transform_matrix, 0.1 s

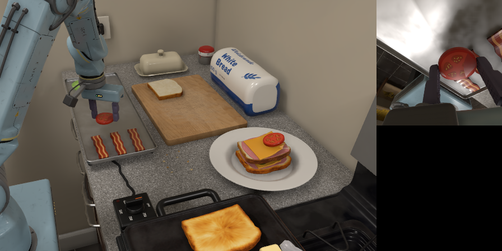R 333 290 68, 1 1 -100, 84 -55 0, 50. Base. Camera 226 -695 626, 30 80 -52, 94 -35 1
matrix: 0.548 0.836 0.006 0.333 0.836 -0.548 0.009 0.290 0.011 0.000 -1.000 0.068; gripper: 0.050
base: 0.000 0.000 0.000

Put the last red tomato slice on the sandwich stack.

matrix: 0.570 0.822 0.006 0.371 0.822 -0.570 0.009 0.261 0.011 0.000 -1.000 0.081; gripper: 0.049
